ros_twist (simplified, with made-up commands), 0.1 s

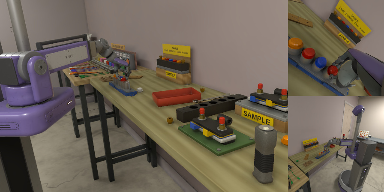R 269 579 81, 0 0 -100, 84 54 0, 27, tips 15 26 122, 24 68 124, 7 68 123, -8 28 64, -17 31 56. Base. Camera 631 -792 387, -17 94 -29, 98 15 -8

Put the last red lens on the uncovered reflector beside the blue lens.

twist: {linear: {x: 0.000, y: 0.000, z: 0.000}, angular: {x: 0.00, y: 0.00, z: 0.00}}
gripper: {position: 0.035}
thumb: {thumb_x: -0.001, thumb_y: -0.013, thumb_z: 0.001}
index: {index_x: -0.004, index_y: 0.024, index_z: 0.000}
middle: {middle_x: 0.000, middle_y: 0.012, middle_z: 0.000}
ring: {ring_x: 0.000, ring_y: 0.000, ring_z: 0.000}
little: {little_x: 0.000, little_y: 0.000, little_z: 0.000}
cmd_vel: {linear: {x: 0.000, y: 0.000}, angular: {z: 0.00}}
